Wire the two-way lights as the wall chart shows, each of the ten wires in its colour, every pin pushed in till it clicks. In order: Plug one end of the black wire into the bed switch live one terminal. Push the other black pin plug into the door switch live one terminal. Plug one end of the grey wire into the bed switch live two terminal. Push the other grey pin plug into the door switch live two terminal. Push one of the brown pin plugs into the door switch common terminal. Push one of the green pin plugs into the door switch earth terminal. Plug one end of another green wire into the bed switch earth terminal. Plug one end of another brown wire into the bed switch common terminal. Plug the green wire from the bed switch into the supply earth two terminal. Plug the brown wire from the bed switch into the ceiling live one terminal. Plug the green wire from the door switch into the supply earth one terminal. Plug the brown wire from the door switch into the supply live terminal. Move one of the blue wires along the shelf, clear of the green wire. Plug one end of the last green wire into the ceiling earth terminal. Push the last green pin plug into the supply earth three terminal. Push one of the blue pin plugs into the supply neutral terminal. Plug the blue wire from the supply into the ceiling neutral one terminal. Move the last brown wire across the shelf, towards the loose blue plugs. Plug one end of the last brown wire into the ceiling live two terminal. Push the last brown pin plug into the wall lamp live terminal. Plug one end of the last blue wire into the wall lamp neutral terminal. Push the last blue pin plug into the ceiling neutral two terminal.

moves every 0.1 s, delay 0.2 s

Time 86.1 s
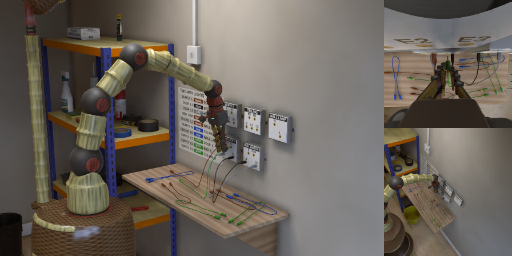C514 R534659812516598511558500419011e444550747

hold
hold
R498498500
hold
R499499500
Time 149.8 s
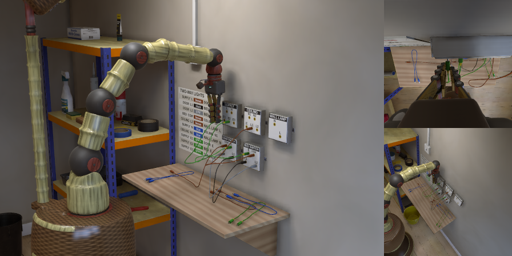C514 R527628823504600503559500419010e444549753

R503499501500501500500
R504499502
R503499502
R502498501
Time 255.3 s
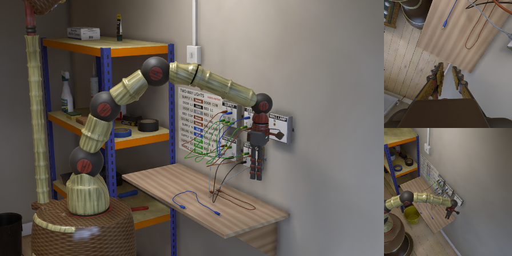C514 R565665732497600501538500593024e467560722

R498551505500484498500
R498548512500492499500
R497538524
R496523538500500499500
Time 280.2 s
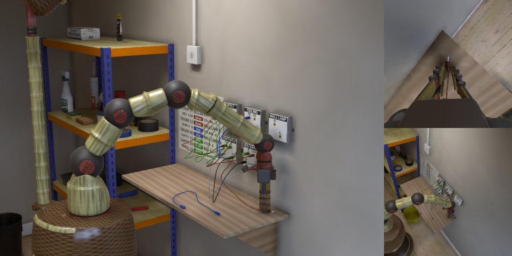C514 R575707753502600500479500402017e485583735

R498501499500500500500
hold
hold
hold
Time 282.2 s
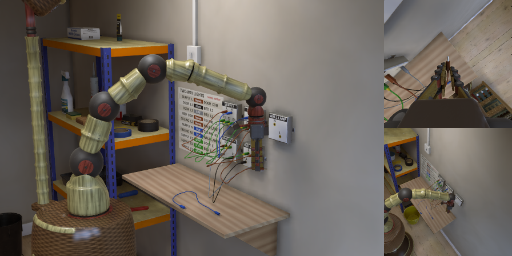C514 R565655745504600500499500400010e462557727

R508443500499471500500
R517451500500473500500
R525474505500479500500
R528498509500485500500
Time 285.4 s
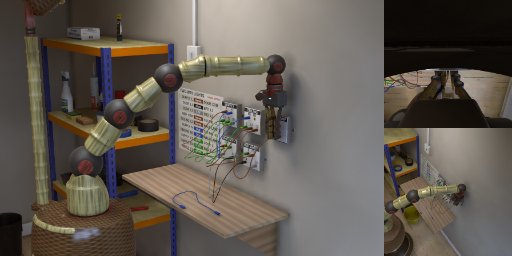C514 R583628751502600502561500420010e478567731

R508498506
R507498506
hold
hold
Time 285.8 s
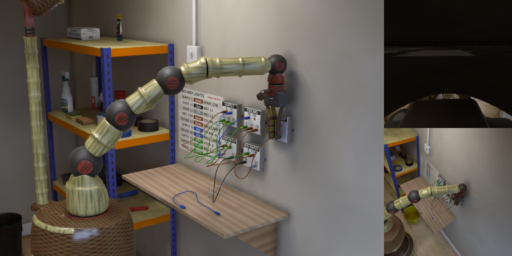C514 R584628752501600502561501420010e481570732

R501498502
R498498499
R497498499
hold
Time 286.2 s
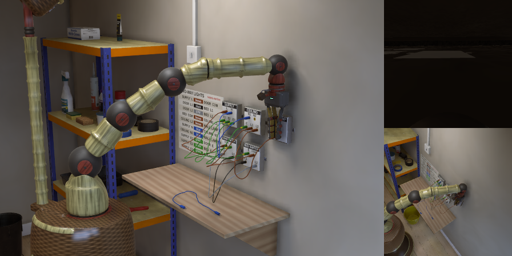C514 R584628752502600502561501420010e481570732

hold
R497498499501499499511
hold
hold
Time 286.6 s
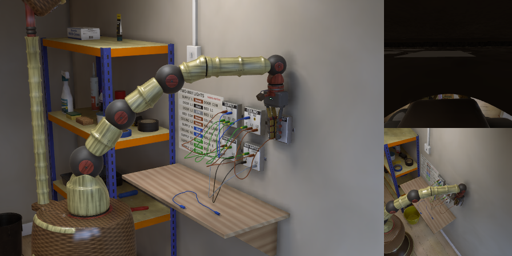C514 R584628752503600502561500420010e479568731

hold
hold
hold
R496495498
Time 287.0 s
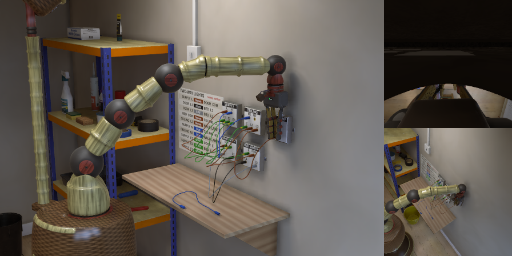C514 R584628752503600503561500421021e478567731

R492491495
R483484489500503500500
R472478482500508500500
R460478483500513500509
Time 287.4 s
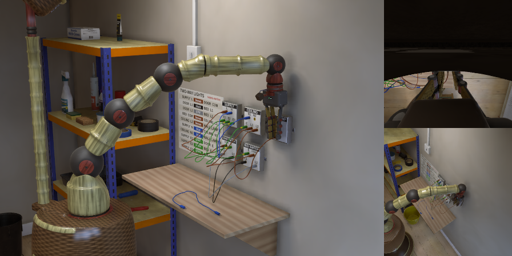C514 R583627751504600503561500421021e476565730

R451486491500517500500
R445497502499518501500
R442507512499519501500
R441511516500519501500
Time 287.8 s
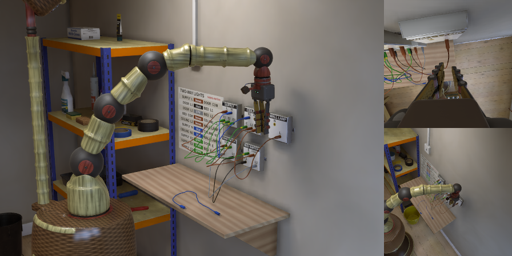C514 R568620745504600503546500411022e460553726

R439512517501519501500
R439512515501519501500
R439514515500520501500
R442518516500520501500
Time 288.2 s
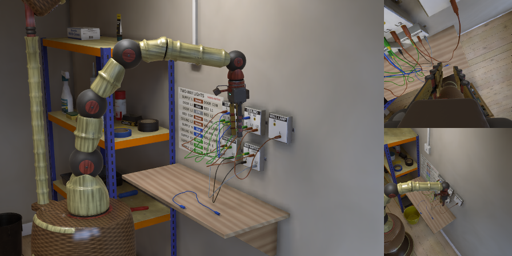C514 R543625751505600501520500402031e438543726

R445525516501520501500
R450533514501520501500
R455540512501520502500
R459545511501520502500
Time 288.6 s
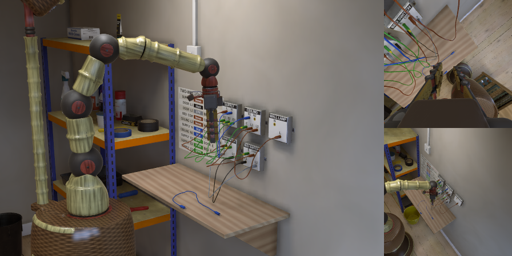C514 R519633758505600499490500400031e419539723

R463549510501520501500
R464551509501519500500
R464551509501519501500
R470552507501519501500
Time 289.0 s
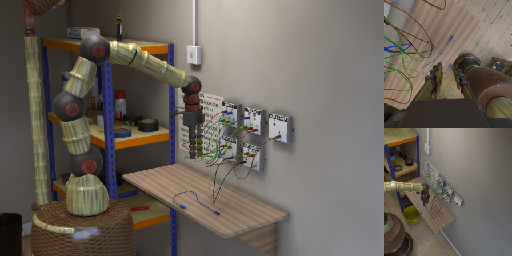C514 R501653763503600498461500408031e412540722

R481555505501520500500
R490555502501518500500
R496551500501516500500
R499540499501513500500
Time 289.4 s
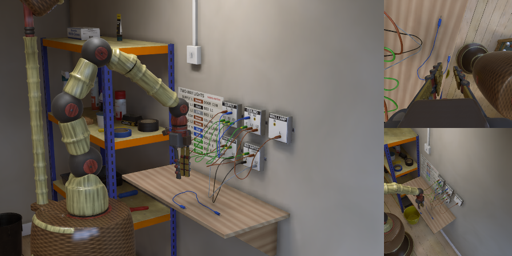C514 R489676766503600497437500423031e415543725

R500526499501509500500
R500512500
R499504499501501500500
R499499499
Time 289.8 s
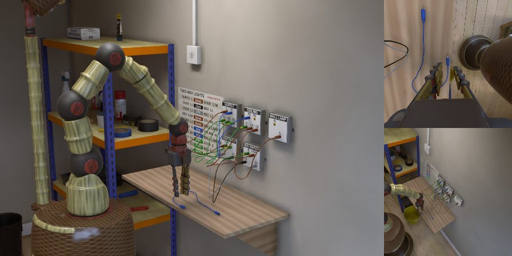C514 R488694766501600497423499436031e425548731

hold
hold
hold
R499506500500500500486
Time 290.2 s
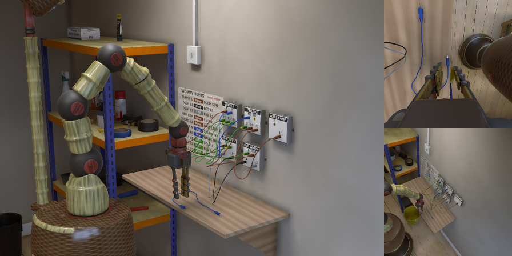C514 R488695766501600498422500437031e426548732

R499513500
R499521500
R500523500500500499500
R499520499
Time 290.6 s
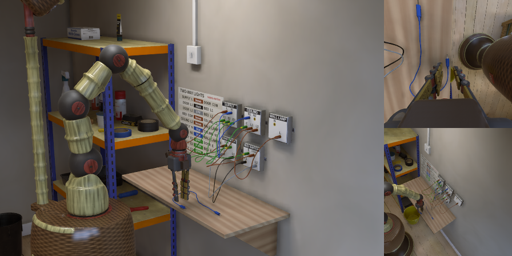C514 R488699766501600498422500437031e428550733

R499511500
R499504499
hold
hold
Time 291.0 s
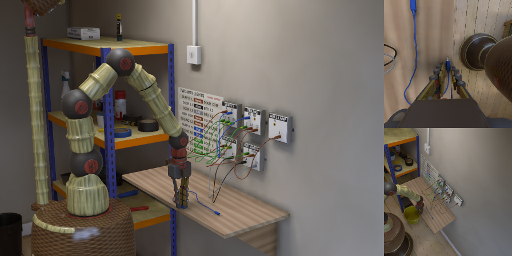C514 R488707766502600498422500437016e433553736

R499500499500500500484
hold
hold
hold
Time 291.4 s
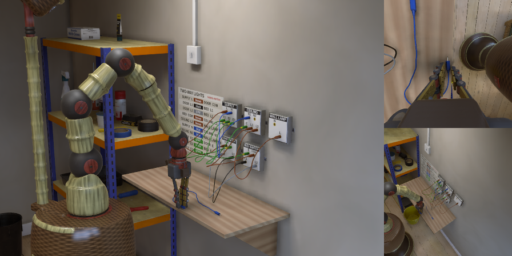C514 R488707766502600498422500437016e433553736

hold
hold
hold
hold
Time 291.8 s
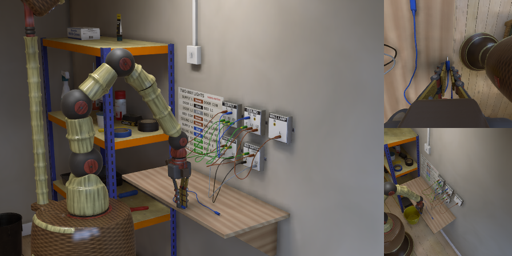C514 R488707766502600498422500437011e433553736

hold
hold
R498492500
R499483499
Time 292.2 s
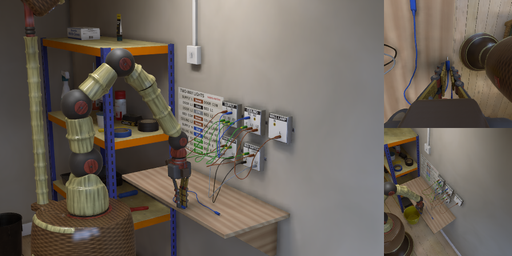C514 R488707766502600498422500437011e433553736

R506472493500496500500
R514465484500491500500
R525461474499486500500
R532461467499482500500
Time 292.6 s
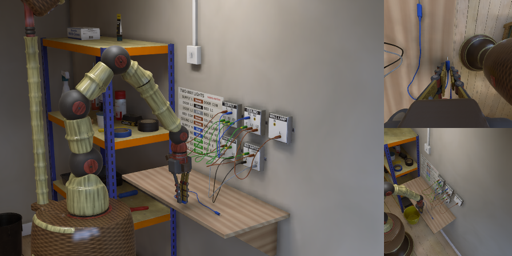C514 R489699765502600499425501434011e429551733

R536460465499480500500
R537457466498479500500
R536454470498479500500
R536451474498479499500
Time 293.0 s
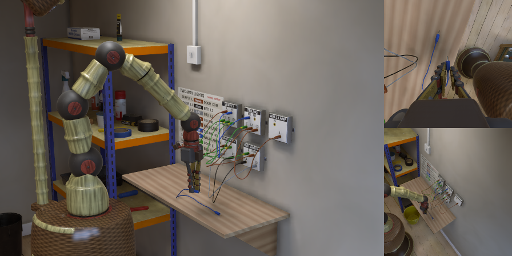C514 R503683752502600500445501417011e426546726

R534448479499479499500
R533446484499479499500
R532444488499479499500
R531444490499479500500
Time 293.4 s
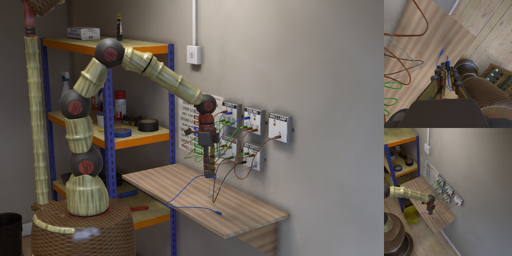C514 R518662742503600500473501404011e426543722

R531443491499479500500
R531443493499480500500
R534445498499479499500
R538449504500478499500
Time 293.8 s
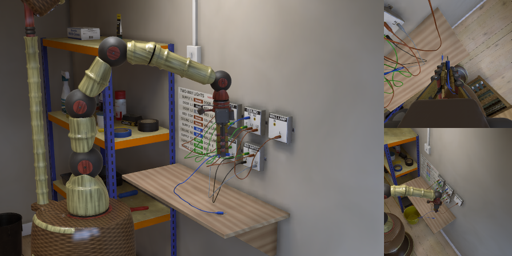C514 R532639738503600500504500400011e429542721

R542455512500478499500
R546461519500479499500
R547468526500480499500
R547476530500481499500
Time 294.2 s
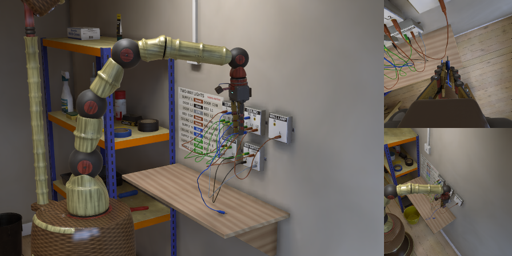C514 R550618740504600502535500406011e441543723

R542493528500485499500
R535509524500491499500
R523516517500496499500
R512514510
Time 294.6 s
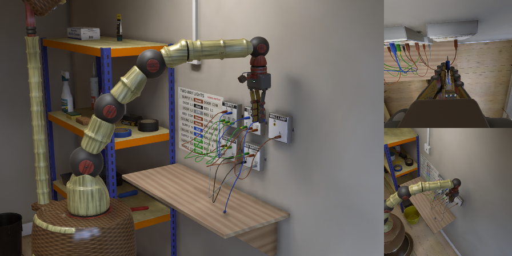C514 R569612752503600502557500418011e462554729

R503507504
hold
hold
R499499501
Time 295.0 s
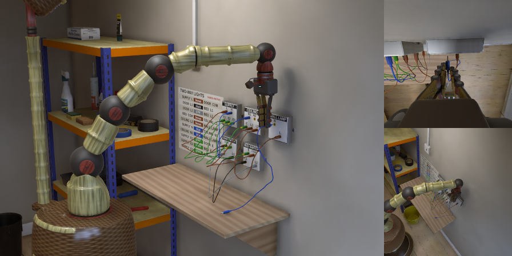C514 R574617756504600502558500419011e469559731

hold
hold
hold
R497498500
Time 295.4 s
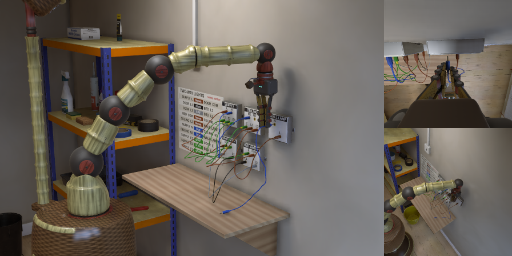C514 R575617756504600502558500419011e469559732

R497498500
hold
hold
hold
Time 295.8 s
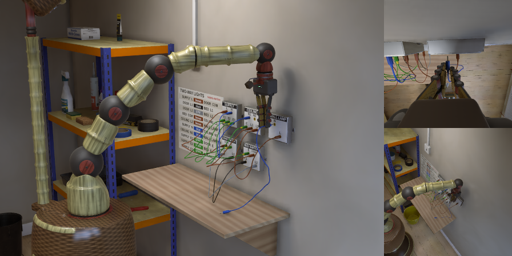C514 R574617756504600502558500419011e469559732

hold
hold
hold
hold
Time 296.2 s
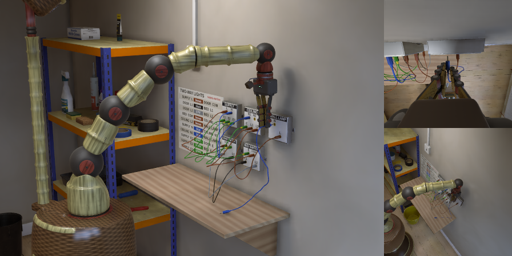C514 R574617756504600502558500419011e469559732

hold
R501498501500499500500
R503499503
R503499503
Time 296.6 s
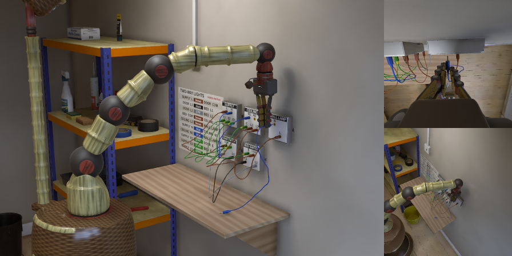C514 R574617756504600502558500419011e469559732

R502499503
R501497502
R501498502
R501497502
